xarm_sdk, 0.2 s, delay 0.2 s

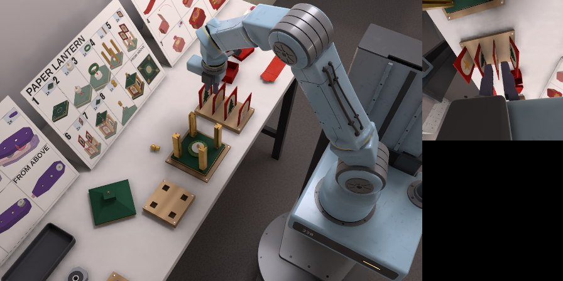R 0 -455 993, 1 0 -100, 1 -100 0, 14. Camera 749 -24 1989, -49 -29 -82, -51 86 0
arm.set_servo_cartesian([-0.5, -455.2, 992.7, 179.9, -0.5, 0.8])
arm.set_gripper_position(165)

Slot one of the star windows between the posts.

arm.set_servo_cartesian([-36.6, -453.0, 976.2, 179.9, -0.4, 0.8])
